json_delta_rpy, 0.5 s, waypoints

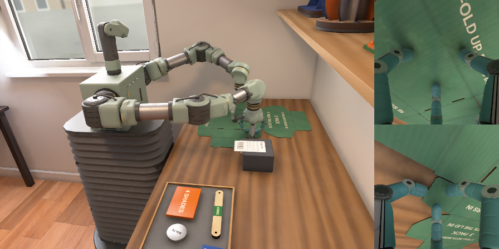R 609 71 14, 0 17 -99, 0 99 17, 32, tips 0 -24 132, 21 12 133, -21 12 133. L 551 255 17, 0 0 -100, 100 0 0, 80, tips 0 48 147, 42 -24 146, -41 -24 146. Base. Camera 565 -1003 622, -21 87 -46, 98 20 -7

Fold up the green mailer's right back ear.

{"right": {"position": {"x": -0.3, "y": 10.2, "z": -12.3}, "rotation": {"roll": 0.5, "pitch": 0.1, "yaw": 0.0}, "grip": 0.23, "thumb": {"thumb_x": 0.0, "thumb_y": -0.2, "thumb_z": -0.2}, "index": {"index_x": -0.4, "index_y": 0.4, "index_z": 0.2}, "middle": {"middle_x": 0.4, "middle_y": 0.4, "middle_z": 0.2}}, "left": {"position": {"x": -1.1, "y": 1.0, "z": -17.6}, "rotation": {"roll": -0.1, "pitch": 0.2, "yaw": -0.1}, "grip": 0.57, "index": {"index_x": -0.4, "index_y": 0.5, "index_z": 0.7}, "middle": {"middle_x": -1.4, "middle_y": 0.5, "middle_z": 1.1}}, "base": {"forward": 0.0, "left": 0.1, "turn_left": 0.0}}
